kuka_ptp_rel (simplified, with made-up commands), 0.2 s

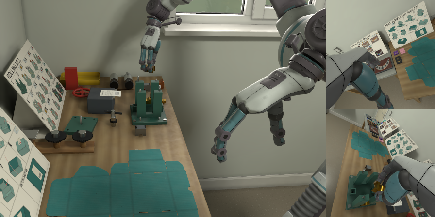R joints 14 137 -43 100 22 51 62, 493 -644 209, 2 2 -100, 66 75 3, 22, tips 21 37 153, 34 79 154, 9 80 154. L joints 7 128 36 134 89 -58 72, 563 209 372, 0 0 -100, -100 0 0, 119, tips 21 13 152, 30 -130 154, 6 -130 154. Torso joints 462. Base. Camera 952 702 758, -33 -82 -47, -94 34 5

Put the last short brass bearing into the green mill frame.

R: PTP_REL {A1 -1.10, A2 -1.07, A3 5.99, A4 0.23, A5 -7.33, A6 3.82, A7 -1.24}
R: GRIP(7.2)
L: PTP_REL {A1 -0.02, A2 0.02, A3 -0.01, A4 0.09, A5 -0.06, A6 0.00, A7 0.12}
